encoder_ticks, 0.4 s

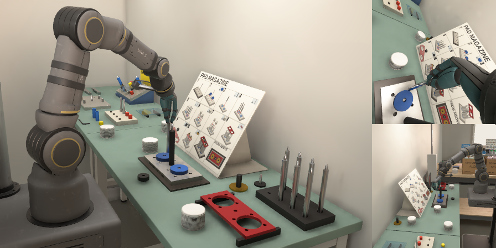R joints -14 10 18 109 3 25 -10, 453 260 997, 1 0 -100, 79 61 1, 0, tips 13 34 105, 20 45 105, 5 49 106. Torso joints 525. Base. Camera -48 -817 1340, 45 85 -29, 89 -46 3
1892,2157,2250,3285,2082,2333,1939,0,13,34,105,20,45,105,5,49,106,525,0,0,2048

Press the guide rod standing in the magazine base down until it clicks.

1889,2172,2249,3297,2077,2307,1941,0,14,45,101,19,41,104,5,42,103,525,0,0,2048
